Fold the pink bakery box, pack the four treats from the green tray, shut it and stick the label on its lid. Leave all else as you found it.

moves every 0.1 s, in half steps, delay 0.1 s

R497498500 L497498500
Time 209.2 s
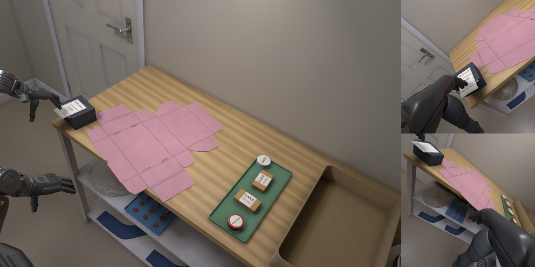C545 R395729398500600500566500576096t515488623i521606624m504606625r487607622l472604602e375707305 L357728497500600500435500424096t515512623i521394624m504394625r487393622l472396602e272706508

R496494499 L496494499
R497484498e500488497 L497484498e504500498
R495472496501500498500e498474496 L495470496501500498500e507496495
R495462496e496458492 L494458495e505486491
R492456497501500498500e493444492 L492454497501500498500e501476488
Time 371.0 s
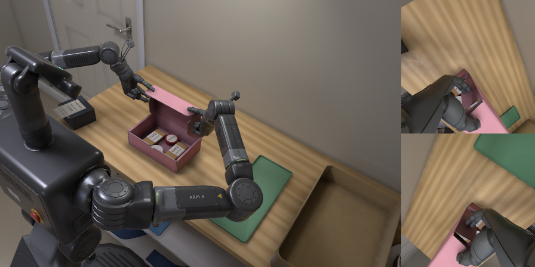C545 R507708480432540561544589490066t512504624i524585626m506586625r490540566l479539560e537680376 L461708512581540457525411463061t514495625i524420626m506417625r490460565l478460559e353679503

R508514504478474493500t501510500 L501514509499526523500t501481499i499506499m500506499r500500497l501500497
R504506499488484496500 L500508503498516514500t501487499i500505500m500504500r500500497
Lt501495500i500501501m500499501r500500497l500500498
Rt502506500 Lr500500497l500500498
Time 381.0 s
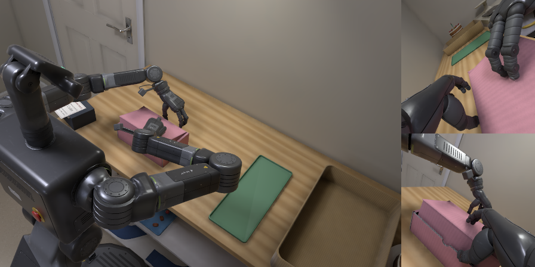C545 R463734479489593536535470589069t514509624i523591625m506595625r490540566l479539560e526684399 L486741511508599492414510550066t515492625i524412626m506411625r490459560l479460554e393693497

R497528500474502509500t501495500m500493500 Li500498500
R500512503485502506500m500494500r501500500 Lr500500502l500500502
R498508497m499495500e497490507
Rm499494501e498494504 Ll500500502
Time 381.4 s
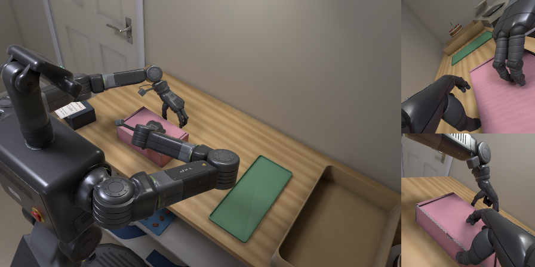C545 R463737479486596524538483591073t515504624i523591625m507592624r490540566l479539560e526683401 L486741511508599492414511550072t515497625i524410626m506409626r491461564l479460557e394693497

Lr500499501
R501504494496498501500t500503500i500497500 L500494500t500498500i500502500m500503500r499499501l500501501
R517480486496496501500t500509500i500491500m499490501 L499472506t500492500i500508500m500508500
R537454479494488499500t500512500i500487500m499487501 L498444511t500489500i500511500m500512500
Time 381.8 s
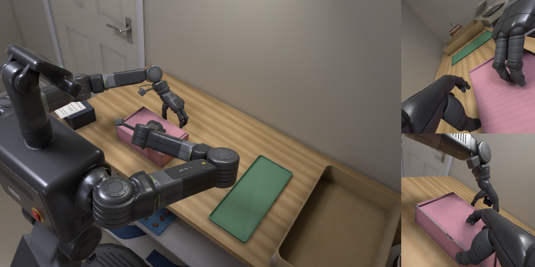C545 R463737478486596523537483592071t515505624i523589625m507592625r490540566l479539560e527681400 L486740511508599492414511550071t515496625i524411626m506411626r490460565l478461559e394693497

R560446482495470493500t500512500i500488500m500488500 L493426517500498500500t500489500i500511500m500512500
R575458488492452489500t500511500i500488500m500488500 L479424519497494500500t500490500i500512500m500512500
R583474495492440486500t500509500i500488500m500488500e532420431 L441438527492484496500t500490500i500505500m500506500e431484524
R580480499492438486500t500509500i500490500m500489500e517414448 L401456533487476492500t500498500i500506500m500505500e382502527
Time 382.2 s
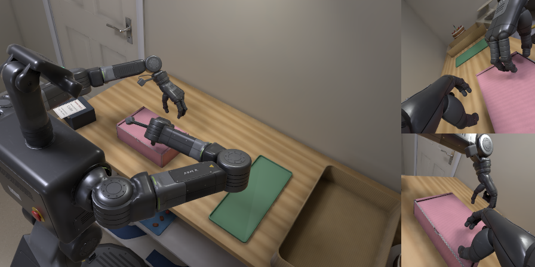C545 R475730475486598515514487598040t515519624i523573625m506575625r490540566l479539560e534668387 L484727515508599491413511547043t515483625i524425626m506426626r490460566l478461559e389687500

R568484503494444487500t500508500i500495500m500495500e504416470 L386474532485474489500t500497500e367512521
R557486504495452489500t500503500i500498500m500497500e496434488 L396480527485476489500t500498499m500503499
R554486503495456489500t500499500e497462492 L406484523486476490500t500489498i499505499m500506498r500500498l501499499
R557490501495456489500t500504499i500497499m500496499r500500499l500500499e504512492 L409484523487476492500t500498500i500501500m500501500r500500501l501500500
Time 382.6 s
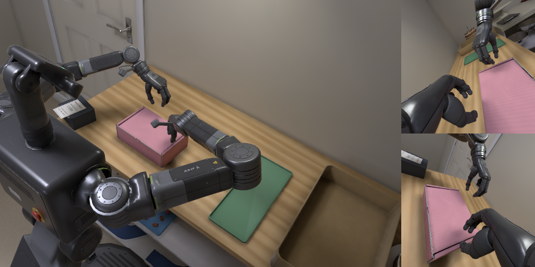C545 R489727475490599507478491597025t515526624i523566625m506567625r490540566l479539560e534655383 L464722521517597484407521530034t515478624i524429626m506430625r490460566l478461559e364689502

R558490498495452489500t500502500i500499500m500499500r499500500l500500499e511548492 L406484523487476492500m500498501r500500501
R561490496495448489500t500505499i500498500m500498499e508556497 L400480525486474490500m500497501
R569488497494442487500t500500501i500501500m500501500l500500501 L383482525485472489500i500499500
R562488498494446487500t500499500i500501500 L370484521484470484500
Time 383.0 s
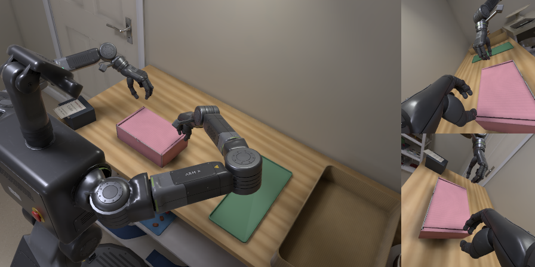C545 R501725475497600501448497585020t515529624i523564625m506565625r490540566l479539559e536664382 L445719526526594479405529511032t515477624i524430626m506429626r490460566l479461559e343689499

R536492499497466492500 L363490507485472479500
R510496497 L364500489489476474500
Rl501500500 L372508468492480469500
L386512461495484469500
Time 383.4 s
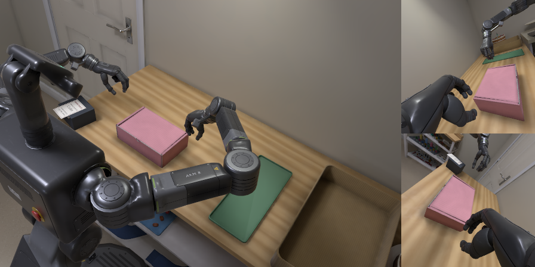C545 R508724475501600499432502573023t515528624i523565625m506565625r490540566l478539560e535666384 L419717527544587477410543491033t515477624i524429625m506429625r490460566l479461559e315686485

L425510470497490478500
L461506483497494490500
L481504491498498494500
L484502492499498496500e490492490
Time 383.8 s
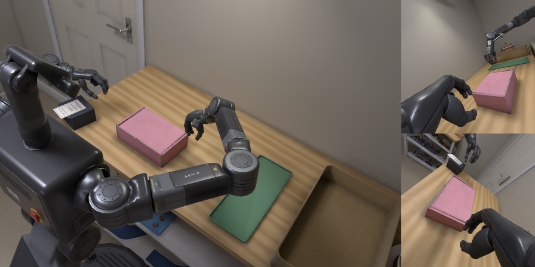C545 R508724475501600499432502573023t515528624i523565625m506565625r490540566l479539560e535666384 L406719522557580480418555484033t515477624i524429625m506429625r490460566l479461559e306678477

L483502490498498494500e487500485
L482502488498498494500e490510485
L484502487e488514484
L482500488501498494500e486512480
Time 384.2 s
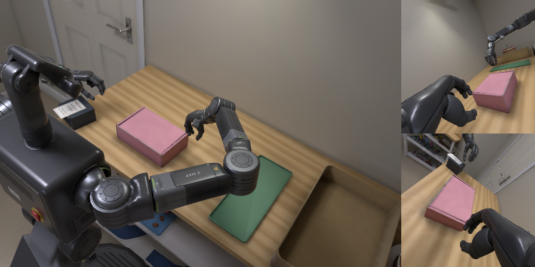C545 R508724475501600499432502573023t515528624i523565625m506565625r490540566l479539560e535666384 L403719521560577480420558483033t515477624i524429625m506429625r490460566l479461559e304678474

L482502488501498494500e489518481
L481500491499498496500e488516479
L481500491499498496500e488516479
L481502491499498496500
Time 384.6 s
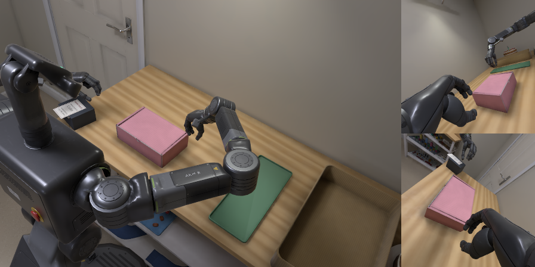C545 R508724475501600499432502573023t515528624i523565625m506565625r490540566l479539560e535666384 L399720519563575481422560482033t515477624i524429625m506429625r490460566l479461559e301681470

L483500490500498493500
L476502487500496493500
L447508477498492484500e479578426
L412512462497488475500e483620382
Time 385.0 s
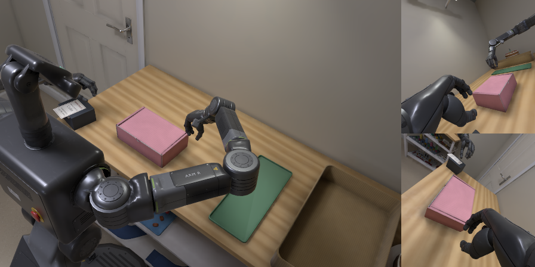C545 R508724475501600499432502573023t515528624i523565625m506565625r490540566l479539560e535666384 L395721518567572482426564480033t515477624i524429625m506429625r490460566l479461559e298689463

L383518453497484465500e499648351
L375520449497484465500e529644354
L373524446496484463500e555636367
L377524448496484463500e574618393
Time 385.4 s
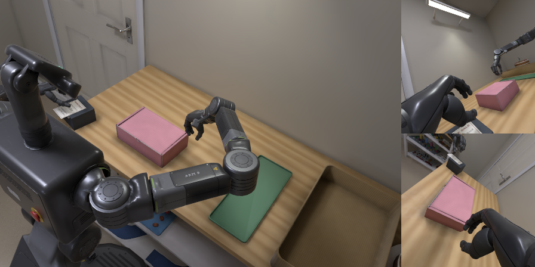C545 R507724475501600499432502573023t515528624i523565625m506565625r490540566l479539560e535666384 L373724510583555489444578471033t515477624i524429625m506429625r490460566l479461559e302717434

L406538461497488468500e577594436
L444554481498492477500e561562476
L483564500498498487500
L505564511499500496500
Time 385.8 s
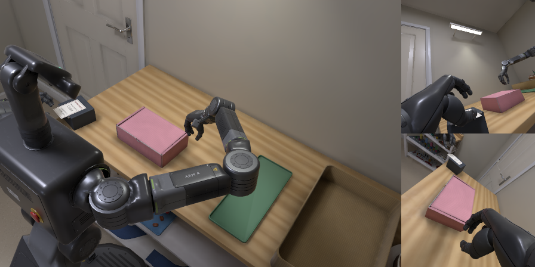C545 R508724475501600499432502573023t515528624i523565625m506565625r490540566l479539560e535666384 L356732503592538496463586466033t515477624i524429625m506429625r490460566l479461559e314731426

L513544511
L509520506
hold
hold
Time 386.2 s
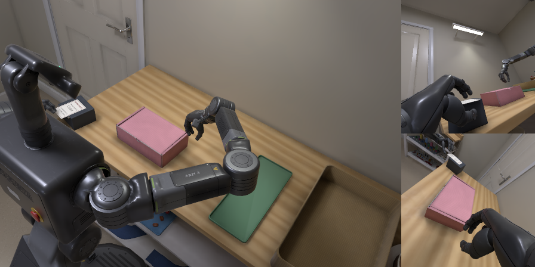C545 R508724475501600499432502573023t515528624i523565625m506565625r490540566l479539560e535666384 L357739505593537496464587466033t515477624i524429625m506429625r490460566l479461559e316733428

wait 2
R503500500 L503498500
R504500499 L504496502
R504500499
hold
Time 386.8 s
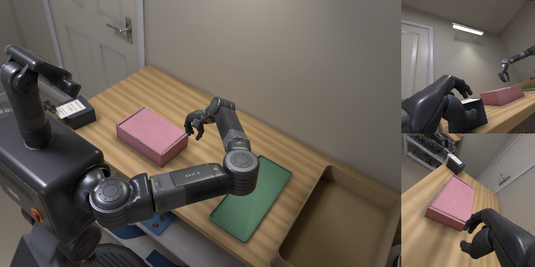C545 R508724475501600499432502573023t515528624i523565625m506565625r490540566l479539560e535666384 L358739505593537495463587466033t515477624i524429625m506429625r490460566l479461559e316733428

hold
L514498510t500498500i500501500m500501500
L524498520t500494500i500505500m500505500
L530498528
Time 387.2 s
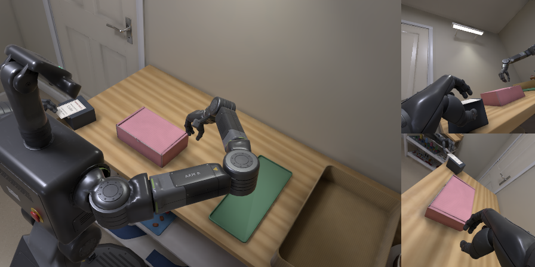C545 R508724475501600499432502573023t515528624i523565625m506565625r490540566l479539560e535666384 L360739507593537495463587466030t515475625i524431625m506431625r490460566l479461559e317733430

L529498526t500495500i500505500m500505500
L520498518t500495500i500505500m500505500
Li500505500m500505500
Lt500496500i500505500m500505500
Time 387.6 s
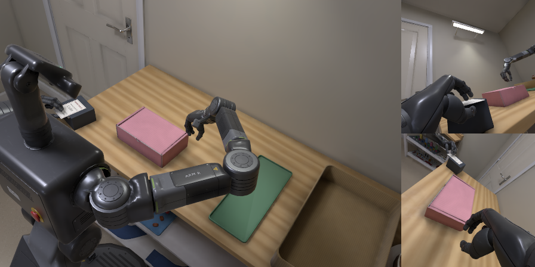C545 R508724475501600499432502573023t515528624i523565625m506565625r490540566l479539560e535666384 L364739511593537495463587466017t515469625i524437626m506437626r490460566l479461559e318734433

Lt500495500i500506500m500505500
Li500506500m500505500
Lt500495500i500506500m500505500
Lt500495500i500506500m500506500
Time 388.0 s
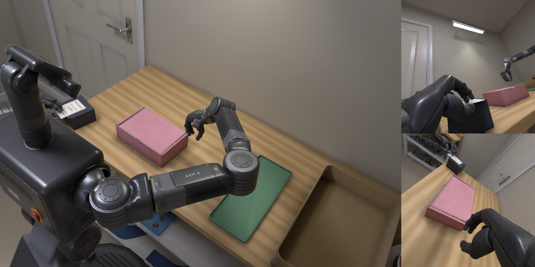C545 R508724475501600499432502573023t515528624i523565625m506565625r490540566l479539560e535666384 L363739511593537495463587466006t515464625i524444626m506443626r490460566l479461559e318734433

L503496500t500495500i500506500m500501500
L509482506t500495498i499502499m500504498e492496503
L518466512t501488495i498505497m500508495r500500497l500499498e492494506
L528450522t500482492i497508495m499511494l501500497e493492515
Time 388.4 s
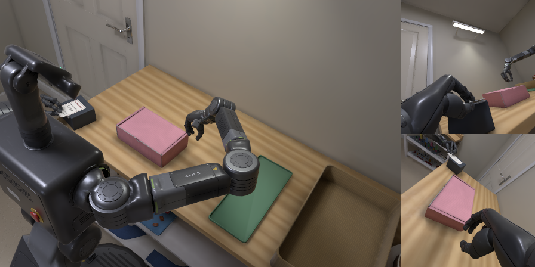C545 R508724475501600499432502573023t515528624i523565625m506565625r490540566l479539560e535666384 L364736512593537495463586466000t517460624i523448626m506446625r490460566l479461559e317734434

L536440531t500482492i498509494l501500497e497492524
L539434534t499488496i499509496m500504499r500500497l501500497
L539432534m500504499
L536430533r500500497l500500498
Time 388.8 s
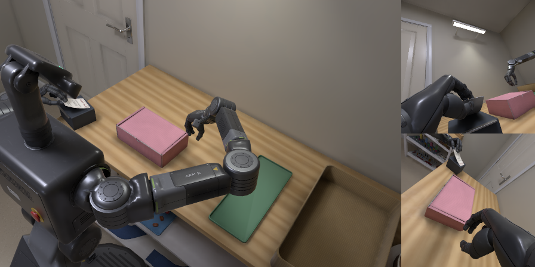C545 R508724475501600499432502573023t515528624i523565625m506565625r490540566l479539560e535666384 L372724518593538495463586466000t516459623i524448625m506448624r490460562l479461555e317732439

L536430531i498507497r500499497l500500498
L538420522m500505497l500500498e490484531
L544416510500498500500r500499497l500499498e489484523
L577438494500494500500e501498504
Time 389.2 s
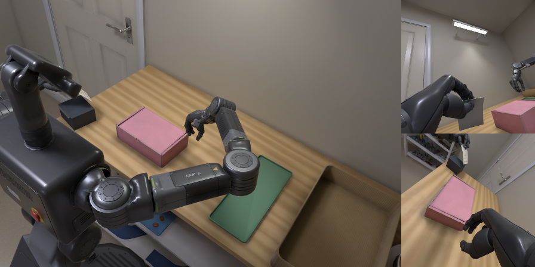C545 R508724475501600499432502573023t515528624i523565625m506565625r490540566l479539560e535666384 L379710523593538495463586465000t516459624i524448625m507448624r490459559l479460553e316729446

L614470480502490499500t499488495m499506497r500499498l500499499e519518492
L638494470500488497500t500486495i498509497m499507497l500499499e531528488
L643502470502488499500t500484493i498509496m499508496r500499499e535528495
L643506470500488500500t500483493i497510496r500499499l500499499e537524503
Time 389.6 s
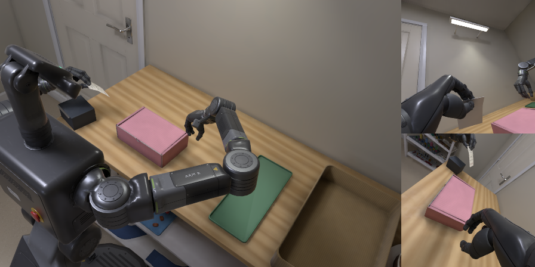C545 R508724475501600499432502573023t515528624i523565625m506565625r490540566l479539560e535666384 L403706519593537502466587463000t516459624i524449625m506448624r490459557l478459552e320733445

L641506471500488500500e536520513
L642506468500488500500r499499499e536516523
L638506466502488499500e533510533
L627508458500490500500e526500540
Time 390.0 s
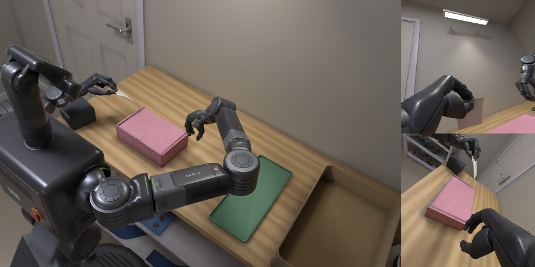C545 R508724475501600499432502573023t515528624i523565625m506565625r490540566l479539560e535666384 L430708513592537508469587461000t516458623i523448625m507448624r490458556l478458551e327736449

L617508451e515484556
L598506445e496458577
L581506445502498499500e483428600
L571508445
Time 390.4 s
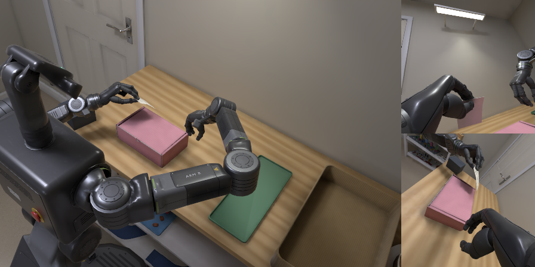C545 R508724475501600499432502573023t515528624i523565625m506565625r490540566l479539560e535666384 L451709503593536511470587460000t516458623i523448625m507448624r489457556l478458551e328729463

L574516445t500485494i499509496m499507496r500499500
L572514446t500483493i498510496m499508496
L546508465t499488495i499507497m499506497
Lt499489496i498506497m499505497
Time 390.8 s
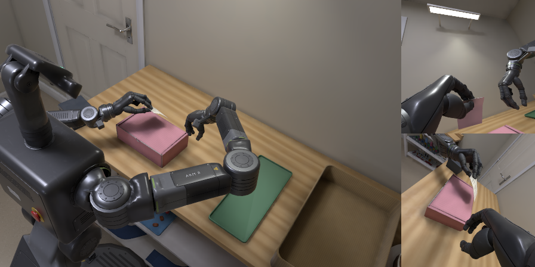C545 R508724475501600499432502573023t515528624i523565625m506565625r490540566l479539560e535666384 L463712494592537512471587460000t516459623i523448625m506448624r490457556l478458551e334724475

L498498497
hold
hold
hold
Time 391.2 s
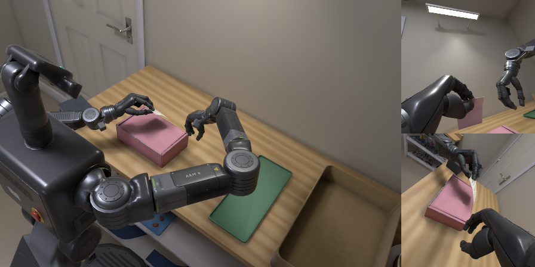C545 R508724475501600499432502573023t515528624i523565625m506565625r490540566l479539560e535666384 L463712494592537511470587460000t515459624i523448625m506448624r490457556l478458551e334724475

hold
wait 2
L498512497
L497526495
L497536495
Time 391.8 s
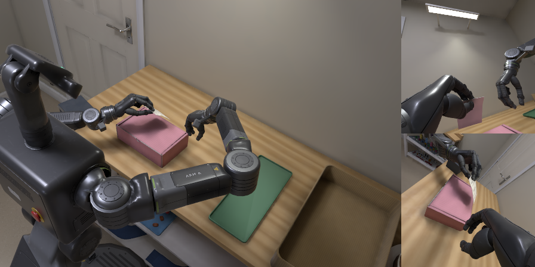C545 R508724475501600499432502573023t515528624i523565625m506565625r490540566l479539560e535666384 L463714494592537512470587460000t515459624i523448625m506448624r490457556l478458551e334726472

L498534494e504536460
L493532490497500502500e496522471
L487530482493500505500e486506483
L484526477492500506500e480494492
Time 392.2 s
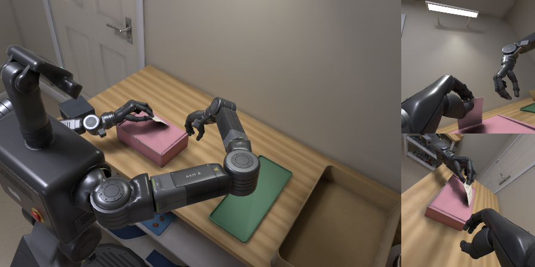C545 R508724475501600499432502573023t515528624i523565625m506565625r490540566l479539560e535666384 L462721492592538511469585458000t515459624i523448625m506448624r490457556l478458551e334730467

R492498503 L484526477492500506500e479490495
R456504531 L486528480490500510500e480484507
R415510560 L487528482486502512500
R388514580e455500596 L487530485484500512500t498490496i499506498
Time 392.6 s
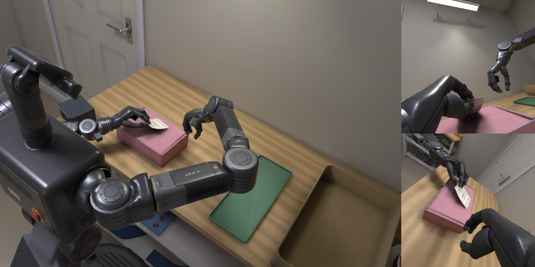C545 R501725481501600499432502573023t515528624i523565625m506565625r490540566l479539560e532666391 L459727488589545507464580452000t515459624i523448625m506448624r490457556l478458551e330727467

R384514582e446496597 L486528488484500512500
R388514580e437498598 L490520490489500508500
R396518571e437506584
R413526554e444514569
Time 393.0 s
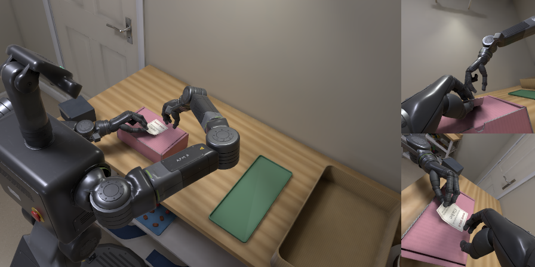C545 R479729497501600498432502573023t515528624i523565625m506565625r490540566l479539560e521666409 L457731487587550504460574446000t515459624i523448625m506448624r490457556l478458551e328724470

R437534535e458518547
R466538514
R485536503
R498524497
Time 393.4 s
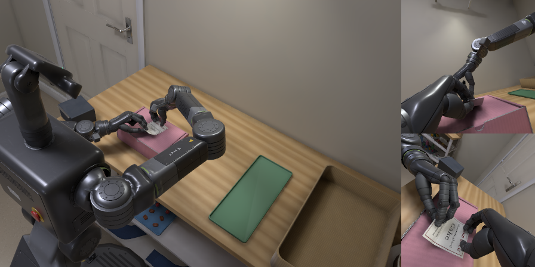C545 R470735502501600499432502573022t515527624i523564625m506565625r490540566l479539560e515670416 L457731486587550504460574446000t515459623i523448625m506448624r490457556l478458551e328724470

Rm500501501
hold
Rt500505499i500500501m500499500r500500499l500500499 Lt499488496m500507497
Rt501509498i500498500m500497499r501500497l500500497 Lt499489496
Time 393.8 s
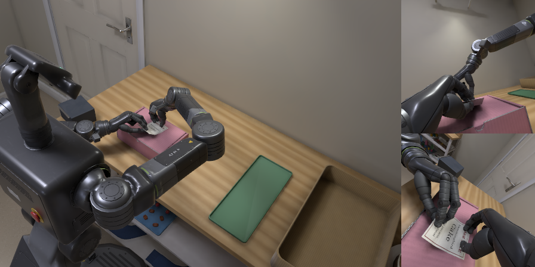C545 R470735502501600499432501574022t515527624i523564625m506565625r490540566l479539560e515670416 L457731486587550504460574446000t514459624i523449625m506447624r490457556l478458551e328724470

Rt501510498l501500497 Lt500495498i499503499m500503498
R503514493r500500497 Lt500500499i500501500m499500500
Rt499494502i501504502m500503502r500500502l500500502 Lt500501500i500499500m499499500
Rt499492502i501506502m500504502l500500502 Lt500501500i500498500m500498500
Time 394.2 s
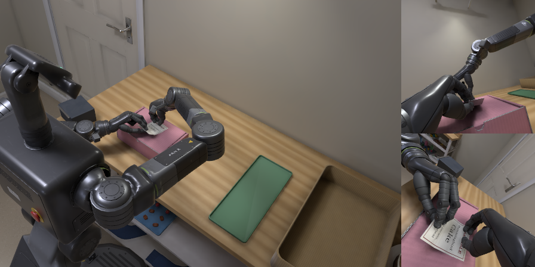C545 R470735503501600500432501574012t516535623i523562624m506562624r490540563l479539557e515670416 L457731486587550504460574446000t515461624i523448625m506447624r490457556l478458551e328724470

Rr500500502 Lt500502500i500497500m500497500
Rt499494501i501507501r500500501l500500501 Lt500503500i500496500m500497500
R502498499500500500500t500494501m500504501 Lt500510500i500489500m500491500r500502503l500501503
Ri501507501 Lt501515500i500487500m500489500r500501503
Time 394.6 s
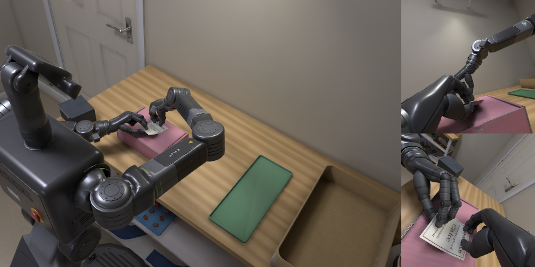C545 R470735502501600500432501574020t515529624i523565625m506564625r490540566l479539559e515670416 L457731486587550504460574446007t514464624i523443625m506442624r490457557l478459551e328724470

Rt500495501i501505501 Lt501515500m500491501r500502507l501502506
Rt499500500 Lt501512500r500500504l501500503
Rt500502500 Lt502508500r500500504l500500503
Ri500500501 Lm501499500r500500502l500500502
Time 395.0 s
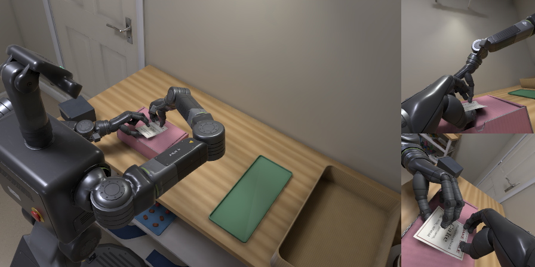C545 R470735503500600500432500574026t515526625i524569626m506567625r490540566l479539560e515670416 L457731487587550504460574446031t514479623i523433625m506434625r490458562l478460556e328724470

R502502496 Lt503502501r500500502
R503510493499498498500i500499501 L501498494t503500501r500500502
R503516490i500499500m500499500 L500498493t503499501r500500501l501500501
R505518489496498498500i500499500 Lt503498500r500501501
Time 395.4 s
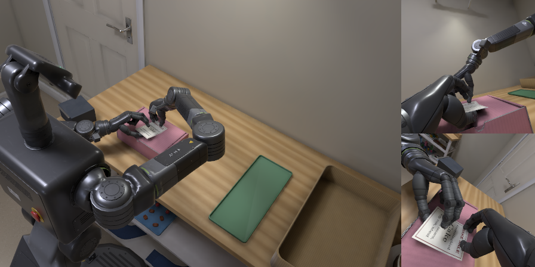C545 R470735503500600500432500573024t515528625i524568626m506567626r490540566l479539560e515670416 L457731486587550504460574446032t515479624i523433625m507433625r490459565l478460558e328724470

L500498493t502497500
Ri500498500m500499500 L494498487t499495500r500501501l500501501
Ri500497499 L485498479
Ri500496499 L480496472t498497500
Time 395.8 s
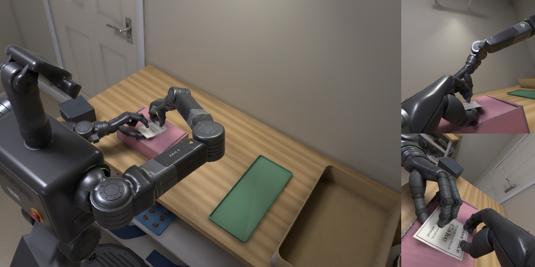C545 R470735503500600500432500573024t515528625i524568626m506566625r490540566l479539560e515671416 L456731484587550504460574446028t516475624i523433625m507433625r490460566l478461559e326724469

L481496469
Ri500496499 L478496466l501500500
Ri500496499 L477496465
Ri499495499 L475494461
